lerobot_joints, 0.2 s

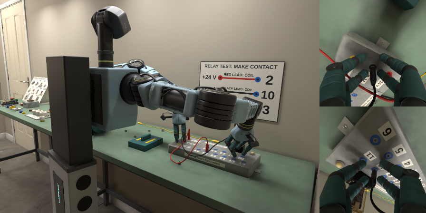R joints 112 98 -121 110 -82 63 38, 426 -411 69, 28 29 -91, -85 52 -10, 24, tips 19 -20 131, 19 20 131, -19 17 131, -19 -16 131. L joints 106 -10 -113 86 -78 63 131, 382 -137 62, 11 -6 -99, 78 62 4, 24, tips 19 20 131, 19 -20 131, -19 -17 131, -19 17 131. Torso joints 682. Base. Camera -397 -794 413, 68 71 -19, 72 -69 2
{"right_j1.pos": 112.4, "right_j2.pos": 98.5, "right_j3.pos": -120.6, "right_j4.pos": 109.7, "right_j5.pos": -81.8, "right_j6.pos": 63.4, "right_j7.pos": 38.4, "right_grip.pos": 21, "right_thumb_x.pos": 18.6, "right_thumb_y.pos": -19.7, "right_thumb_z.pos": 131.1, "right_index_x.pos": 18.6, "right_index_y.pos": 20.5, "right_index_z.pos": 131.0, "right_middle_x.pos": -18.6, "right_middle_y.pos": 16.7, "right_middle_z.pos": 131.2, "right_ring_x.pos": -18.6, "right_ring_y.pos": -16.4, "right_ring_z.pos": 131.1, "left_j1.pos": 106.0, "left_j2.pos": -10.1, "left_j3.pos": -112.5, "left_j4.pos": 86.5, "left_j5.pos": -78.1, "left_j6.pos": 63.0, "left_j7.pos": 130.8, "left_grip.pos": 22, "left_thumb_x.pos": 18.6, "left_thumb_y.pos": 20.2, "left_thumb_z.pos": 131.1, "left_index_x.pos": 18.6, "left_index_y.pos": -20.1, "left_index_z.pos": 130.7, "left_middle_x.pos": -18.6, "left_middle_y.pos": -16.5, "left_middle_z.pos": 130.6, "left_ring_x.pos": -18.6, "left_ring_y.pos": 16.7, "left_ring_z.pos": 131.1, "t1.pos": 682.2, "forward.pos": 0.0, "left.pos": 0.0, "turn_left.pos": 0.0}

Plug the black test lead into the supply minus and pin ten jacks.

{"right_j1.pos": 112.5, "right_j2.pos": 98.6, "right_j3.pos": -120.5, "right_j4.pos": 109.9, "right_j5.pos": -81.9, "right_j6.pos": 63.6, "right_j7.pos": 38.5, "right_grip.pos": 22, "right_thumb_x.pos": 18.6, "right_thumb_y.pos": -19.7, "right_thumb_z.pos": 131.1, "right_index_x.pos": 18.6, "right_index_y.pos": 19.8, "right_index_z.pos": 131.0, "right_middle_x.pos": -18.6, "right_middle_y.pos": 22.7, "right_middle_z.pos": 130.2, "right_ring_x.pos": -18.6, "right_ring_y.pos": -22.4, "right_ring_z.pos": 130.1, "left_j1.pos": 106.1, "left_j2.pos": -10.1, "left_j3.pos": -112.4, "left_j4.pos": 86.5, "left_j5.pos": -77.9, "left_j6.pos": 63.3, "left_j7.pos": 130.7, "left_grip.pos": 22, "left_thumb_x.pos": 18.6, "left_thumb_y.pos": 19.8, "left_thumb_z.pos": 131.5, "left_index_x.pos": 18.6, "left_index_y.pos": -19.7, "left_index_z.pos": 131.4, "left_middle_x.pos": -18.6, "left_middle_y.pos": -23.5, "left_middle_z.pos": 130.6, "left_ring_x.pos": -18.6, "left_ring_y.pos": 23.6, "left_ring_z.pos": 129.6, "t1.pos": 682.2, "forward.pos": 0.0, "left.pos": 0.0, "turn_left.pos": 0.0}
